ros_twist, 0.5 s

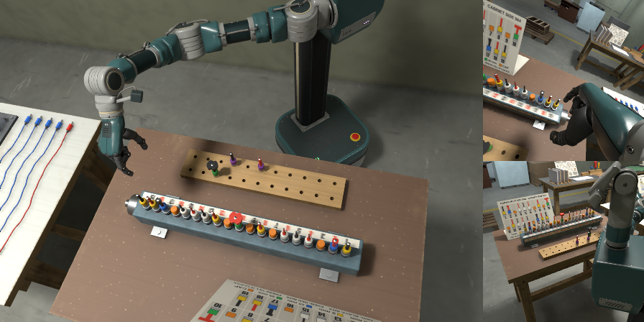R 189 -781 1029, 19 18 -97, 63 -78 -2, 46, tips 15 5 124, 15 88 125, 6 44 74, -10 41 65, -22 39 59. Base. Camera 809 -673 1874, -47 13 -87, 49 86 -13

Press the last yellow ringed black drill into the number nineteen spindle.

twist: {linear: {x: -0.082, y: 0.082, z: 0.016}, angular: {x: 0.00, y: 0.00, z: 0.00}}
gripper: {position: 0.046}
thumb: {thumb_x: 0.000, thumb_y: 0.000, thumb_z: 0.000}
index: {index_x: 0.000, index_y: 0.000, index_z: 0.000}
middle: {middle_x: 0.000, middle_y: 0.000, middle_z: 0.000}
ring: {ring_x: 0.000, ring_y: -0.002, ring_z: 0.002}
little: {little_x: 0.000, little_y: 0.000, little_z: 0.000}
cmd_vel: {linear: {x: 0.000, y: 0.000}, angular: {z: -0.002}}
